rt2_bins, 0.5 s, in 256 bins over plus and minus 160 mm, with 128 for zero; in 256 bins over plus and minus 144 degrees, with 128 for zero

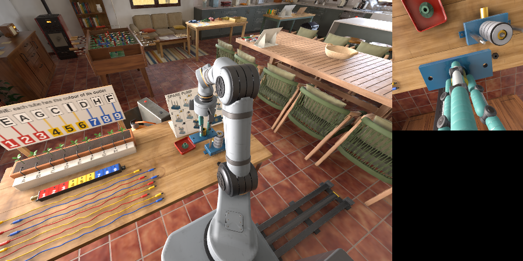R 507 -150 240, -1 1 -100, 50 -87 -1, 27. Camera 14 133 807, 64 -31 -70, -44 -90 0

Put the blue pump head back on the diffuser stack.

0 148 46 122 128 128 128 229
